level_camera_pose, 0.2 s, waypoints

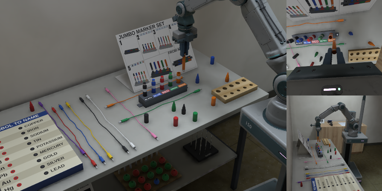R 175 846 1544, 1 100 -1, 85 0 53, 13. Base. Camera 1055, -1 58 82, 100 2 0
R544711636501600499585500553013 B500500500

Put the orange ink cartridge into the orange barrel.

R538712637500600499585500553000
